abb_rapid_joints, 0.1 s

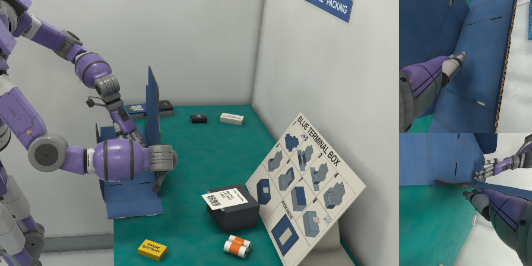R joints 40 18 -8 63 75 -71 -151, 574 -154 890, 77 30 -56, -44 89 -13, 36, tips 48 97 88, 26 142 99, 5 154 102, -18 145 98. L joints 58 45 -81 108 41 -59 24, 382 118 846, -13 22 -97, -72 65 25, 29, tips 56 -104 74, 26 -143 97, 4 -153 102, -18 -142 101. Torso joints 523. Base. Camera 337 -1369 1646, 20 87 -45, 98 -19 6
T_ROB_R: MoveAbsJ [40.3,17.7,-7.7,62.7,75.1,-71.1,-151.0], vmax, fine, tool0;
T_ROB_R: g_MoveTo 35.7;
T_ROB_R: Set_thumb [48.2,97.3,87.8];
T_ROB_R: Set_index [26.2,142.4,98.7];
T_ROB_R: Set_middle [4.5,153.6,102.3];
T_ROB_R: Set_ring [-18.0,144.8,97.7];
T_ROB_L: MoveAbsJ [58.4,45.1,-81.0,107.5,41.2,-58.9,24.3], vmax, fine, tool0;
T_ROB_L: g_MoveTo 29.1;
T_ROB_L: Set_thumb [55.8,-103.9,74.0];
T_ROB_L: Set_index [26.3,-143.1,97.0];
T_ROB_L: Set_middle [4.2,-152.8,101.8];
T_ROB_L: Set_ring [-17.5,-142.3,101.0];
Set_torso [522.8];
Set_base [0.0,0.0,0.0];

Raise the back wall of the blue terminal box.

T_ROB_R: MoveAbsJ [40.1,17.3,-7.9,60.5,75.1,-70.8,-152.0], vmax, fine, tool0;
T_ROB_R: g_MoveTo 35.5;
T_ROB_R: Set_thumb [48.2,97.9,88.2];
T_ROB_R: Set_index [26.3,142.6,98.6];
T_ROB_R: Set_middle [4.6,153.0,103.0];
T_ROB_R: Set_ring [-18.1,144.9,97.6];
T_ROB_L: MoveAbsJ [57.7,44.7,-81.5,106.3,41.6,-58.0,24.0], vmax, fine, tool0;
T_ROB_L: g_MoveTo 29.0;
T_ROB_L: Set_thumb [55.7,-103.9,74.0];
T_ROB_L: Set_index [26.2,-143.1,97.1];
T_ROB_L: Set_middle [4.2,-152.9,101.7];
T_ROB_L: Set_ring [-17.5,-145.3,97.9];
Set_torso [527.8];
Set_base [0.1,0.0,0.0];
